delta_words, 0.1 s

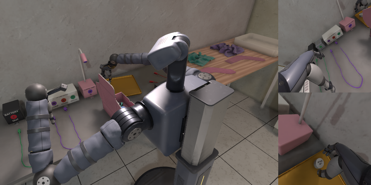R -264 731 1209, 0 100 0, -72 0 69, 56, tips 15 11 125, 24 83 125, 6 83 126, -10 40 66, -21 40 59. L -442 584 644, 0 100 0, 59 0 -81, 96, tips 15 12 123, 23 -106 124, 6 -106 125, -10 -40 66, -21 -39 60. Base. Camera 1588, -1 58 81, 100 2 0

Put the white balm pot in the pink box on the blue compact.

R down 23 close 6t500505500i500497500m500497499r500500499l499500499 L right 0t500500500i500500500m500500500r500500500l499500500 B500500500
